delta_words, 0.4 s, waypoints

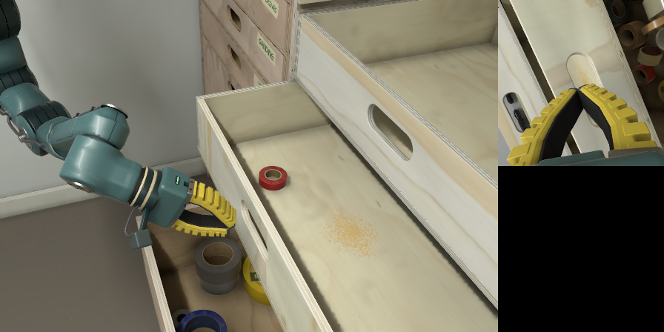R -22 570 552, 87 49 -1, -49 87 0, 0. Base. Camera 1066, 1 63 77, 100 -1 0

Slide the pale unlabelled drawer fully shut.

R right 28 down 12 away 10 tipright 1 B500500500
